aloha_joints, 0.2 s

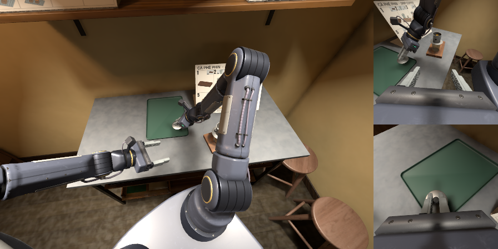R joints 31 37 -2 112 91 20 29, 501 -321 75, 59 30 -75, 46 -89 0, 14. L joints -3 48 25 120 75 23 31, 333 -138 191, -10 -88 -47, -99 12 0, 79. Torso joints 539. Base. Camera 34 -45 765, 49 -36 -80, -59 -80 0
[-0.047, 0.844, 0.442, 2.093, 1.316, 0.410, 0.538, 0.72, 0.541, 0.649, -0.032, 1.952, 1.580, 0.356, 0.508, 0.13, 0.539, 0.000, 0.000, 0.000]

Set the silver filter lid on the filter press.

[-0.047, 0.844, 0.442, 2.093, 1.316, 0.410, 0.538, 0.72, 0.538, 0.492, -0.089, 2.028, 1.396, 0.397, 0.705, 0.10, 0.539, 0.000, 0.000, 0.000]
